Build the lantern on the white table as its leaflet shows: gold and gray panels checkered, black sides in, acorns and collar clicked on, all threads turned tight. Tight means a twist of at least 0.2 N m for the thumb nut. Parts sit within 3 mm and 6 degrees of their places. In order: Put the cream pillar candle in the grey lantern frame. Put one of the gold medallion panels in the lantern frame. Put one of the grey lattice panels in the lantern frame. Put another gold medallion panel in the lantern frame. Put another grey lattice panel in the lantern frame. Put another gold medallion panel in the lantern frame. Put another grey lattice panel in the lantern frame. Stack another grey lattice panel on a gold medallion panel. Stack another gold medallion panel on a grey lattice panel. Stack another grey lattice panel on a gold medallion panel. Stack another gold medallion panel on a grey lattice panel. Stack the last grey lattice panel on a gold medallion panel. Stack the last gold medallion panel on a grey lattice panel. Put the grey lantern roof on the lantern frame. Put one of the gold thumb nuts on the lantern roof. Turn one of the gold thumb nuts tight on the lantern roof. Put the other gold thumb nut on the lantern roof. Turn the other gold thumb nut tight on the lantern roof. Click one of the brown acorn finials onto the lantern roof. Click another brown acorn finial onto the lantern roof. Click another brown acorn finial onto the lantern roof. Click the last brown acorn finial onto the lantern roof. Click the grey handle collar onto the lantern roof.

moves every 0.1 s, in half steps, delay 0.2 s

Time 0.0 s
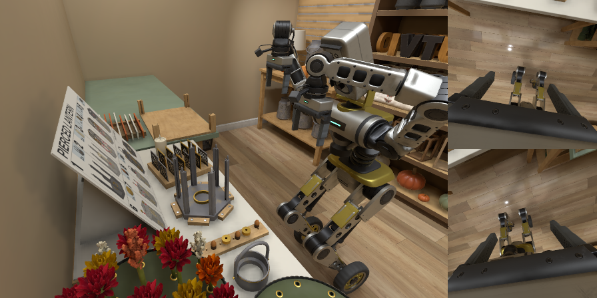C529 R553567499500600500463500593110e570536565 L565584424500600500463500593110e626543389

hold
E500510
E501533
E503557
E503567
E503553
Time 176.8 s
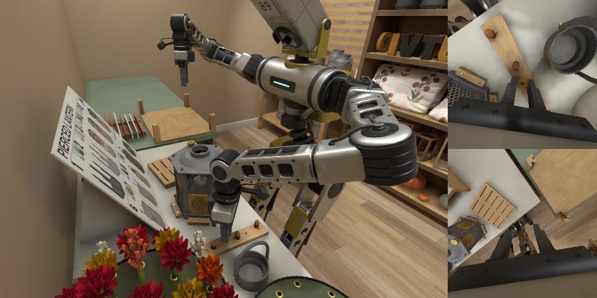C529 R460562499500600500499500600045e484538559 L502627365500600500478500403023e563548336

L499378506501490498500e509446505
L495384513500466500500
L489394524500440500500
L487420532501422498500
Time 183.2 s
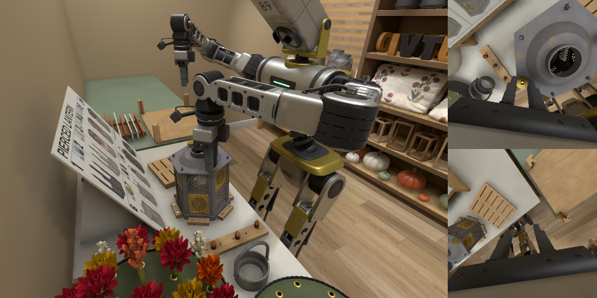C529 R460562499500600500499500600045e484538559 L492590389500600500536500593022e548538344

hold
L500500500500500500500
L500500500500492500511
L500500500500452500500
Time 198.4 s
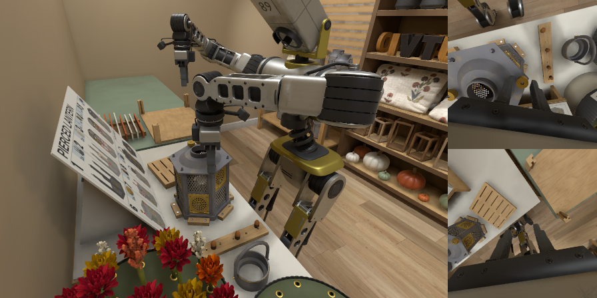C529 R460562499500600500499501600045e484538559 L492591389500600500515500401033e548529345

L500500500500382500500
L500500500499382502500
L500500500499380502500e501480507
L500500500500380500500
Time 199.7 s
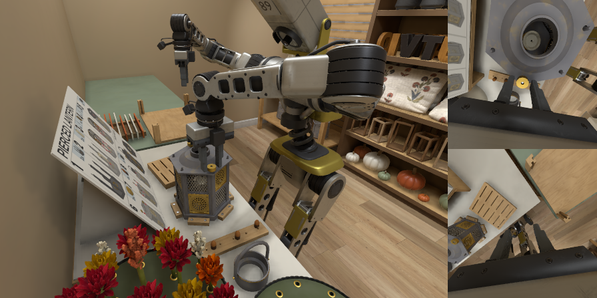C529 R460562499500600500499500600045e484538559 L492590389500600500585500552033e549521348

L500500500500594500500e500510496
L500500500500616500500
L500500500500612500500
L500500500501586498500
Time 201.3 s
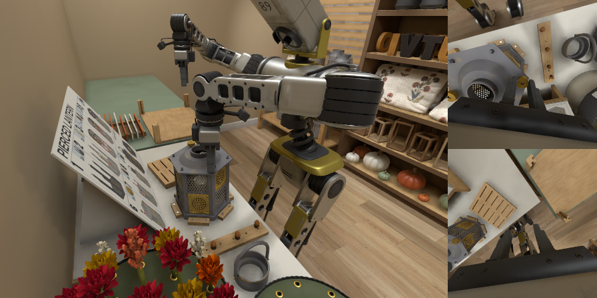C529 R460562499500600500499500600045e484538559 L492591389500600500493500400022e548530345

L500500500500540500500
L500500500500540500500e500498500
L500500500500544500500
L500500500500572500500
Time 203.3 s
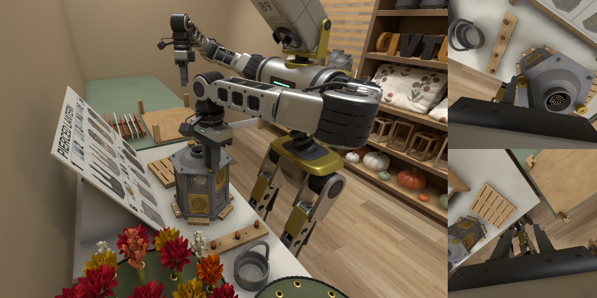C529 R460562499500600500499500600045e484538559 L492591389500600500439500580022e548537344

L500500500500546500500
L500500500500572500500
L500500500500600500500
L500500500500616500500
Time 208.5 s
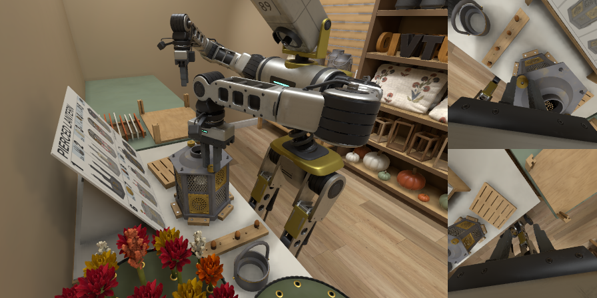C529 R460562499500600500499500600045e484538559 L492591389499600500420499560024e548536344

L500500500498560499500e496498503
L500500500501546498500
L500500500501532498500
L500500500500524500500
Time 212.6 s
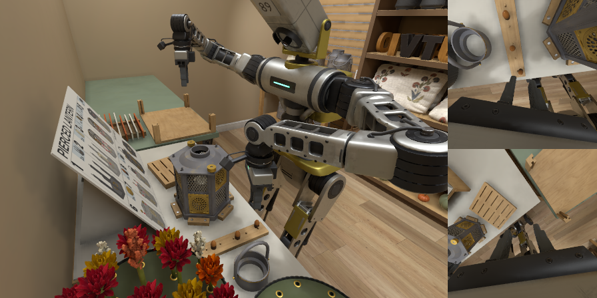C529 R460562499500600499499501600045e484539559 L523617379500600500488500599027e577552332

L500516500
L500506500
hold
hold
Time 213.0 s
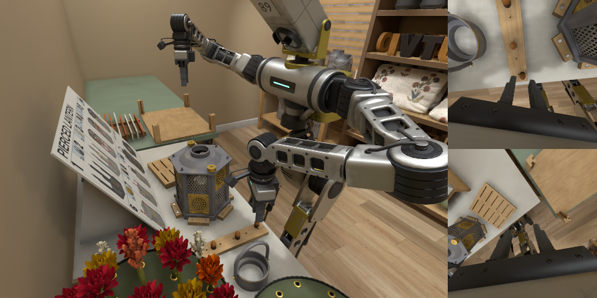C529 R460562499500600499499501600045e484539559 L524624379500600500488500599027e577554333

hold
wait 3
L500514500
L500530500498500499500
L502534501
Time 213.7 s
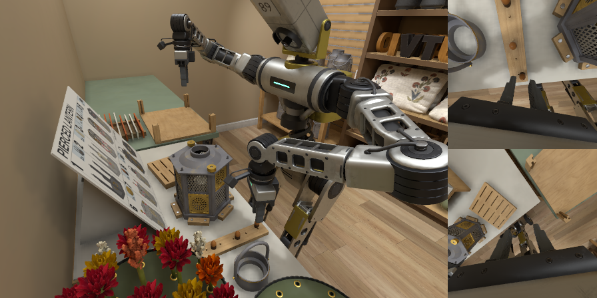C529 R460562499500600500499500600045e484539559 L523625379500600500488500599027e577554333

L499528502
L500516500
L500506500500500500474
hold
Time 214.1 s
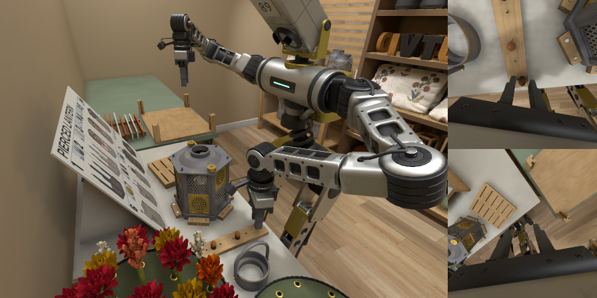C529 R460562499500600500499500600045e484539559 L523631379500600500488500599027e575557333

L500502500
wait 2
L500476500
L499448502
L492418510
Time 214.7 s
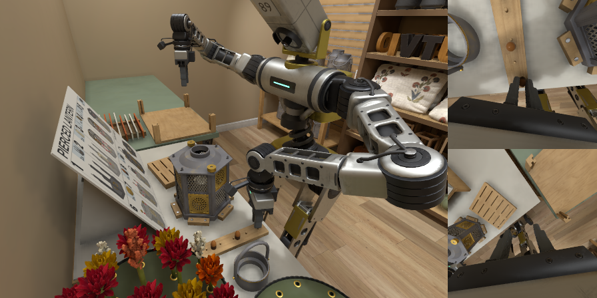C529 R460562499500600499499501600045e484539559 L524631379500600500488500599014e575558333

L488398518500500500500e484454500
Re500498500 L482388529e468446505
L477388538
L470392545
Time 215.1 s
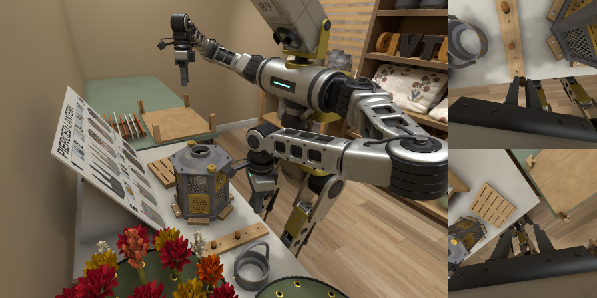C529 R460562499500600500499500600045e484538559 L522615381500600500488500599014e575551333

L466394550
L463398555
L462404561e430442539
L454414571e426438551
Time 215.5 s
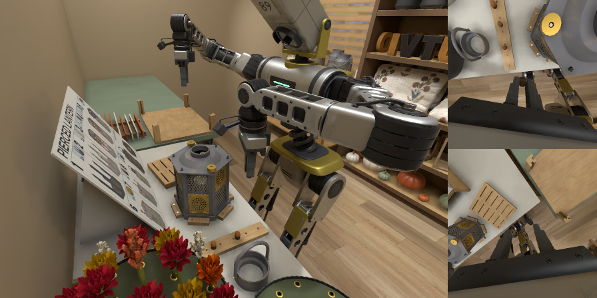C529 R460562499500600500499500600045e484538559 L516592390500600499488501599014e563540336

L447428580
L442458589
L439490594
L447528585
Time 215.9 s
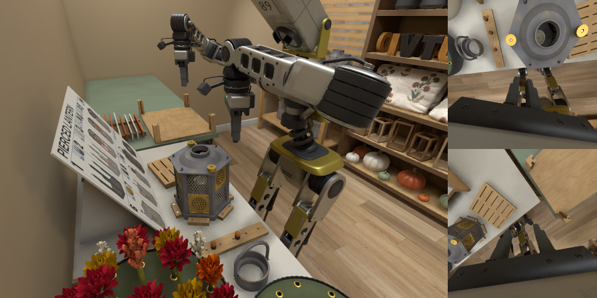C529 R460562499500600500499500600045e484538559 L505572407501600499488501599014e542526351

L457558565
L475566537
L490560515
L496542503
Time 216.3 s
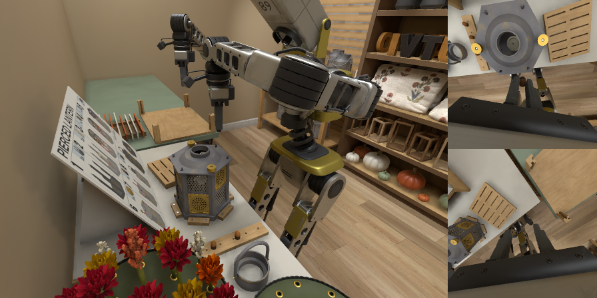C529 R460562499500600500499500600045e484538559 L495577422501600499488501599014e531528361

L500520500
L500508500
hold
hold
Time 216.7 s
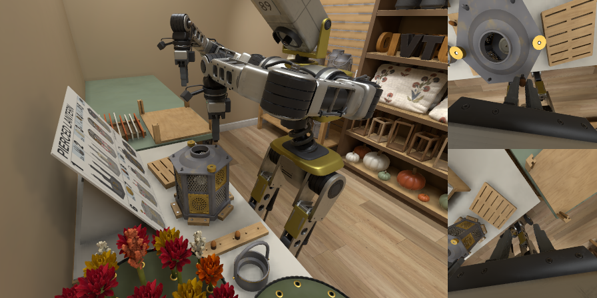C529 R460562499500600500499500600045e484538559 L494586424500600500488500599014e529532362

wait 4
L501502498
L501506498e504494497
L501510498e502500496
L501510498e502502496
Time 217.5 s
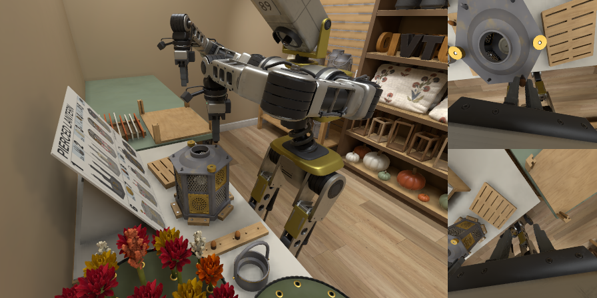C529 R460562499500600500499500600045e484538559 L494586424500600500488500599014e529532362

L501512498
L500512500
L499512502
L500512500
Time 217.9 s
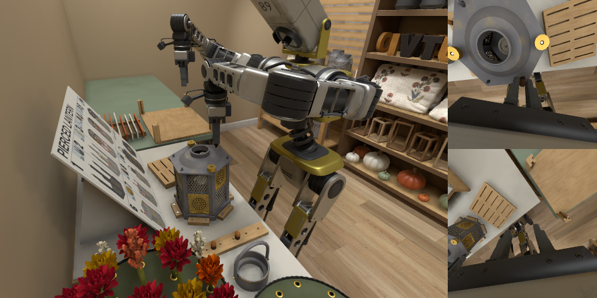C529 R460562499500600500499500600045e484539559 L494589424500600500488500599014e529533361

L500510500501500503500
L500512500
L500516500
L500520500
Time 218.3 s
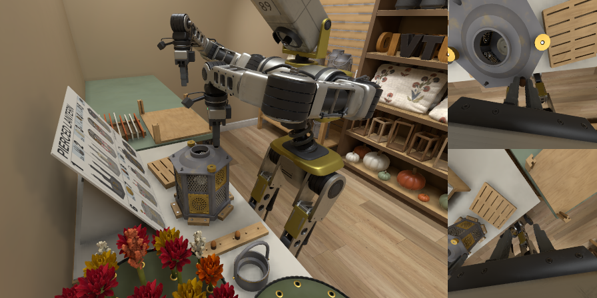C529 R460562499500600499499501600045e484539559 L494590424499600500488500599014e529534361

L499522497
hold
hold
L501520498499500497500
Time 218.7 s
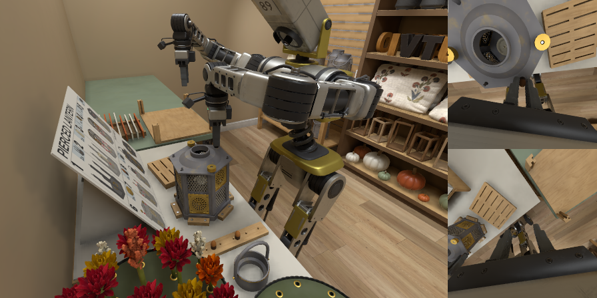C529 R460562499500600499499501600045e484539559 L494591424499600500488500599014e529534361

hold
hold
L501508498
L501498498
L501496498
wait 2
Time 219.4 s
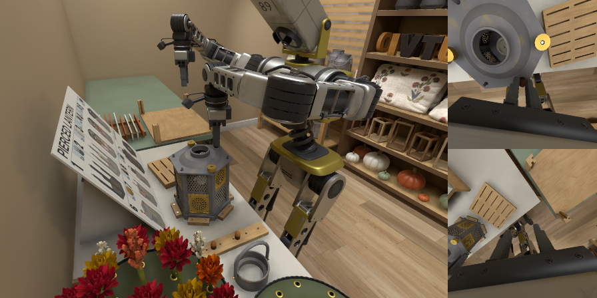C529 R460562499500600500499500600045e484539559 L494591424499600500488500599014e529534361

hold
L500500500
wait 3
L500500500500500500514
hold
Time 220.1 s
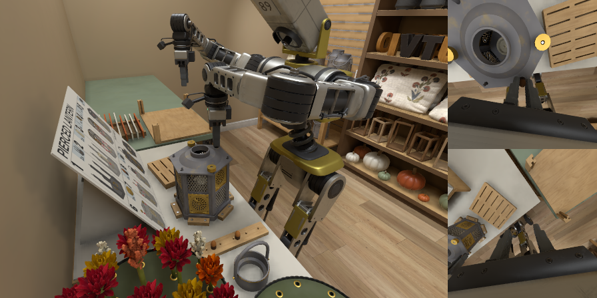C529 R460562499500600500499500600045e484538559 L494591424500600500488500599014e529534361

hold
hold
L500498500
L500478500
L500452496500498500500
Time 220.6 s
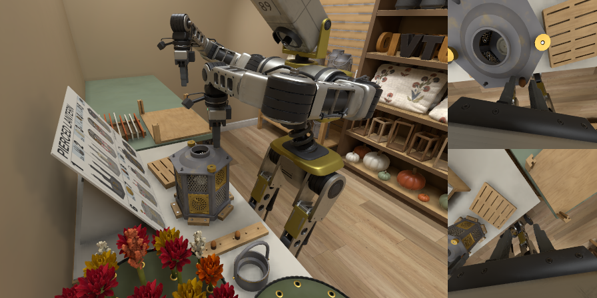C529 R460562499500600500499500600045e484539559 L494591424500600500488500599028e529534361

L508442468499486502500
L517446432500470504500
L524462402498456508500
L529482388496450507500
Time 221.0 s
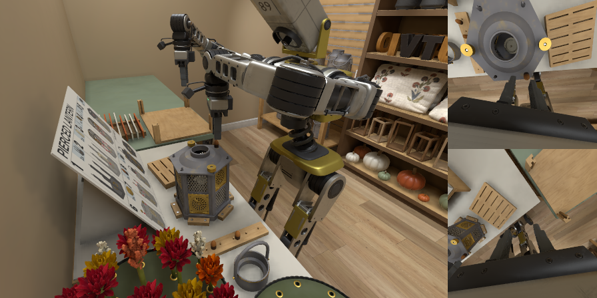C529 R460562499500600499499501600045e484539559 L495581420498600500481500598028e532530359

L531496382496446507500
L532500380495446509500e596502441
L532512380493448508500e592508453
L530528387493450505500e587520459
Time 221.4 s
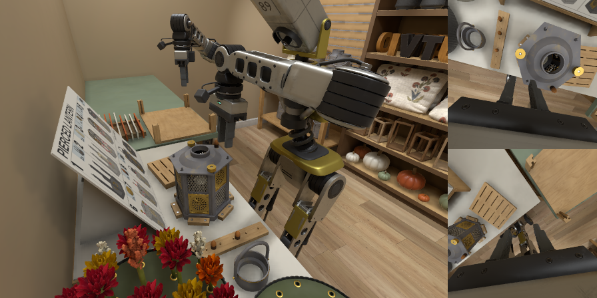C529 R460562499500600499499501600045e484539559 L502577392492600495441499581028e555529342

L526558403494456503500
L520584422494466503500
L513604452496478503500
L507616479
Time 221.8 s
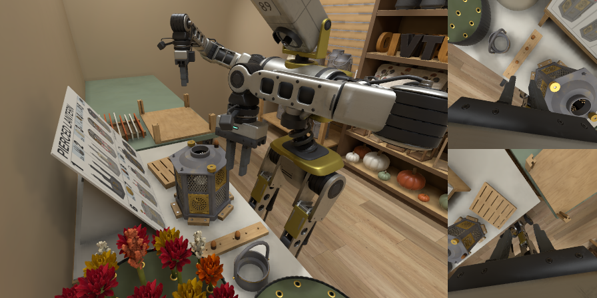C529 R460562499500600499499501600045e484539559 L508586373492599489420500560028e568533336

L501616494500498500500
L500608500e488542500
L499590502e488530500
L499570502
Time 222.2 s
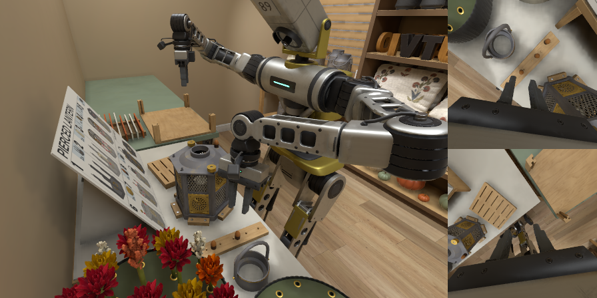C529 R460562499500600499499501600045e484539559 L509610368492599488416500554028e572544333

L500542500
L500520500
L500506500
hold
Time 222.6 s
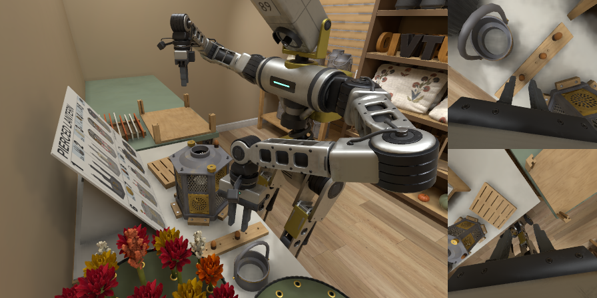C529 R460562499500600500499500600045e484539559 L509623368492599488416500554028e569550334

hold
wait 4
L501516503
L501532503
L502536501
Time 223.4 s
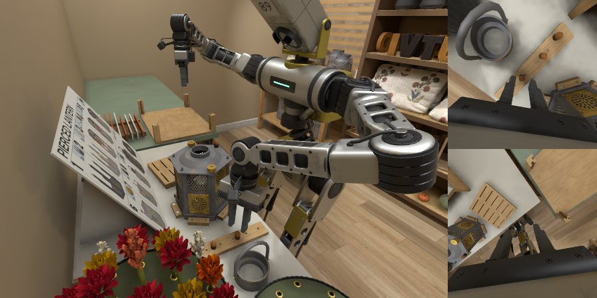C529 R460562499500600500499500600045e484539559 L509624368492599488416500554028e569551334

L502530501
L500518500
L500506500498500499472
hold
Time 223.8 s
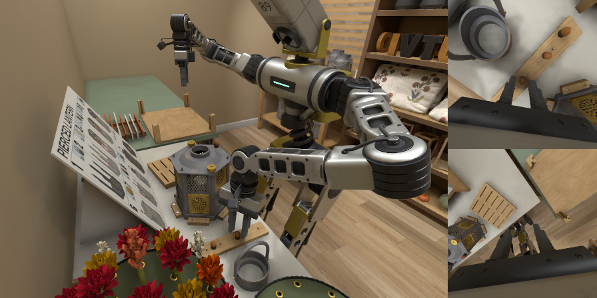C529 R460562499500600500499500600045e484539559 L509631369492599488416500555028e568553334

L500500500
hold
hold
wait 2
L500476500
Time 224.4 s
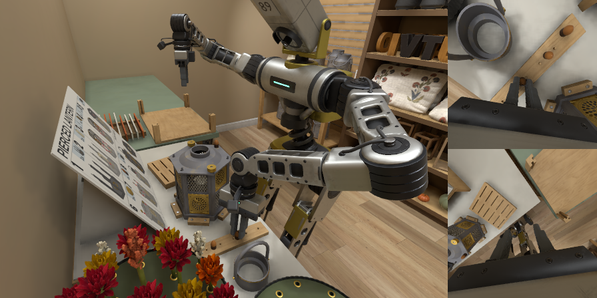C529 R460562499500600500499500600045e484539559 L509631369492599487416501554014e568554334

L500446500
L498414499
L500392500
L500380500e512444500
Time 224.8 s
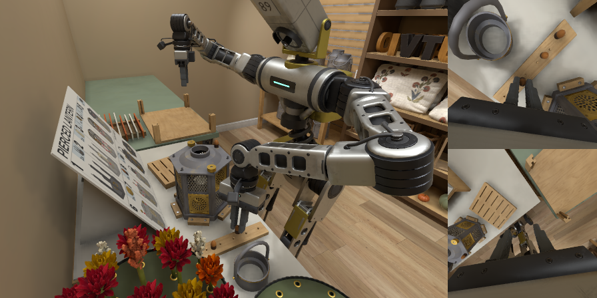C529 R460562499500600500499500600045e484539559 L509624369492599487416500555014e569552334

L499378502e508444502
L498378508e505448503
L497384521e493448508
L492398548500500500500
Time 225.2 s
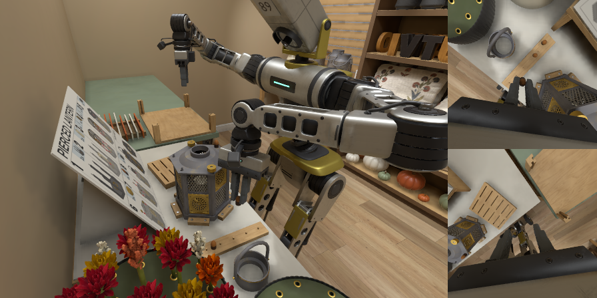C529 R460562499500600500499500600045e484539559 L509598369492599487416500555014e572541334

L486416575
L483448600
L481478613
L482506611e414474553
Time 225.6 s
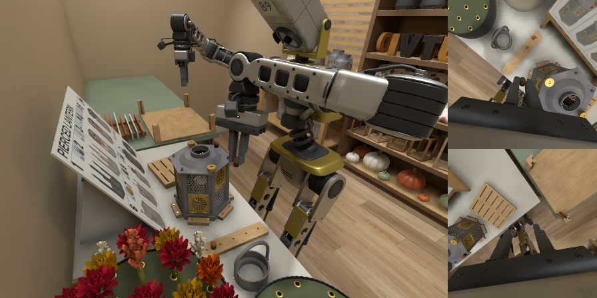C529 R460562499500600500499500600045e484539559 L507577381491599487416500555014e565530337

L483522600e423484553
L490538568e446502536
L495546534
L497536510
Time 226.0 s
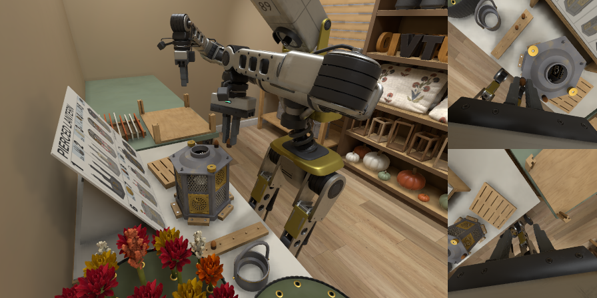C529 R460562499500600500499500600045e484539559 L503579404492599486416501555014e547524348

L499520502
hold
hold
hold
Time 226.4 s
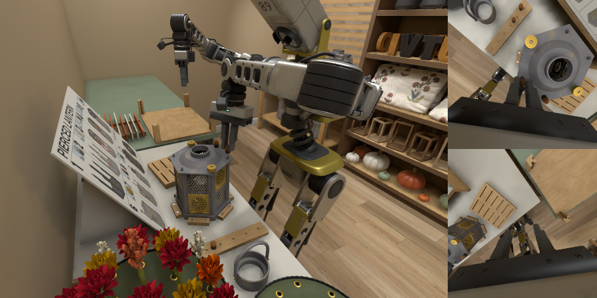C529 R460562499500600500499500600045e484539559 L503586406492599487416500555014e542527350

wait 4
L500502500
L500508500
L500512500
L500510500
L500510500
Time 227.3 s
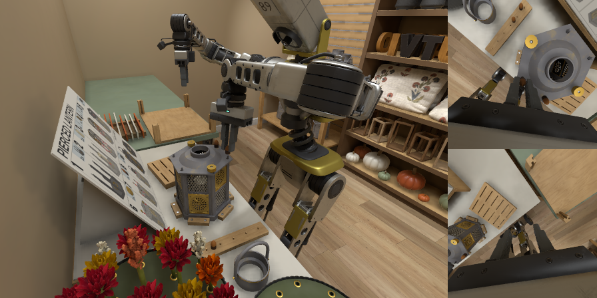C529 R460562499500600500499500600045e484539559 L503587406492599487416500555014e542528350

L502510501
L502510501
L500510500
L500510500
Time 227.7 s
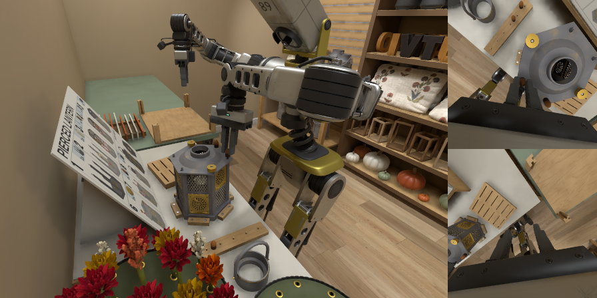C529 R460562499500600500499500600045e484539559 L503589406492599487416500555014e542529350

L500510500
L500510500
L500514500
L500518500503500499500
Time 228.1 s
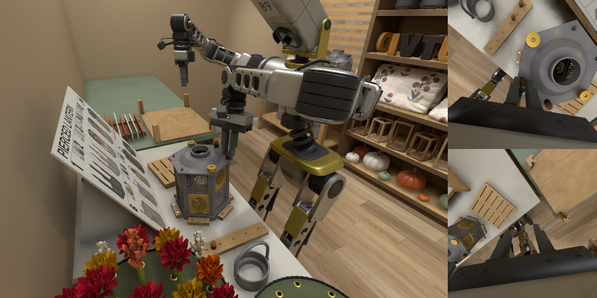C529 R460562499500600499499501600045e484539559 L503590406491599487416500555014e542529350

L500520500
L500522500
hold
hold
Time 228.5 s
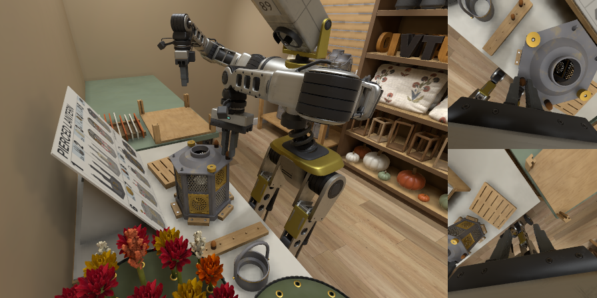C529 R460562499500600499499501600045e484539559 L503591406491599487416499554014e542530350

hold
L500508500
L500498500
L500496500
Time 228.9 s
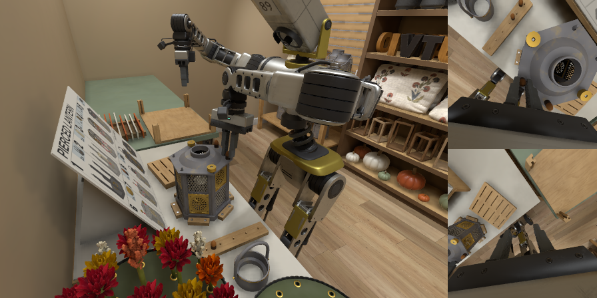C529 R460562499500600499499501600045e484539559 L503591406491599487416499554014e542530350

hold
hold
hold
L500500500
hold
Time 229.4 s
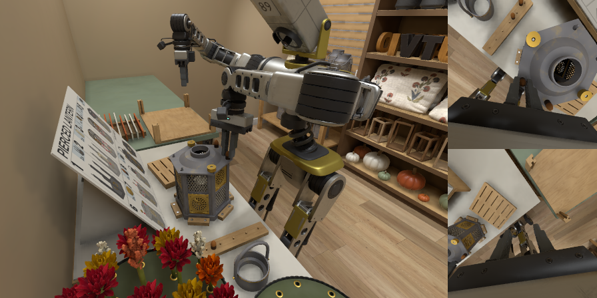C529 R460562499500600500499500600045e484539559 L503591406492599488416500555014e542530350

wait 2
L500500500500500500514
hold
L500498500
L500478500
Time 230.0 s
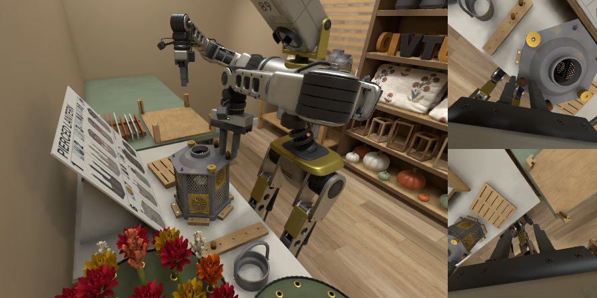C529 R460562499500600500499500600045e484539559 L503591406491599488416499555028e542530350

L499452497
L492444468501500498500
L484452430505500496500
L478472399508498493500
